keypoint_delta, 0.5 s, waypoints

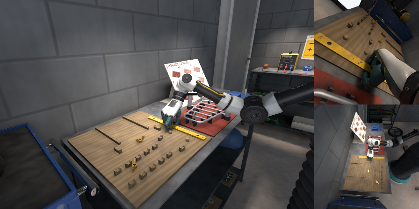R 66 386 685, -1 100 0, -68 -1 -73, 20, tips 16 23 106, 17 71 107, 7 44 74, -10 41 66, -21 39 59. Base. Camera 393, -1 36 93, 100 2 0

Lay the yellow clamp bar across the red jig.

R500502500496501495506501506t501505500i500494501m500500500r500500500l500500500 B500500500
